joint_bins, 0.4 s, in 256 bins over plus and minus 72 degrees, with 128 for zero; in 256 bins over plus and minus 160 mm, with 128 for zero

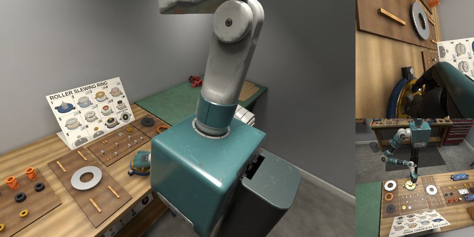R joints 10 46 -59 130 -10 -70 23, 382 -99 37, 32 -36 -88, 76 65 1, 11, tips 15 29 125, 15 67 125, 7 43 72, -10 41 63, -22 40 57. Torso joints 820. Base. Camera -78 294 757, 49 -66 -57, -75 -65 11

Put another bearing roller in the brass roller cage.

135 128 133 143 140 112 121 26 128 128 128 128 126 128 128 128 129 128 128 129 128 127 128 128 128 128 128
